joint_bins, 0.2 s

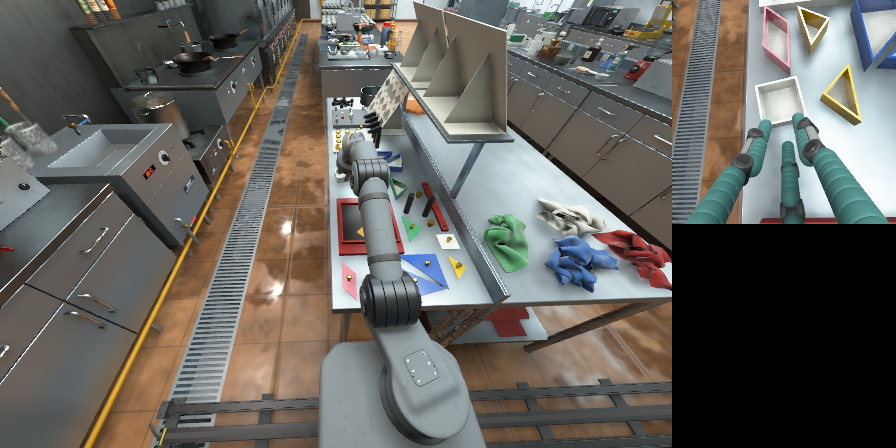R joints -19 15 61 48 -10 41 134, 881 100 888, 59 5 -81, 52 -79 33, 31. Torso joints 679. Base. Camera 18 167 1511, 66 -2 -75, -3 -100 0

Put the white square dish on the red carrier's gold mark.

135 118 148 102 124 134 130 63 128 128 128 128
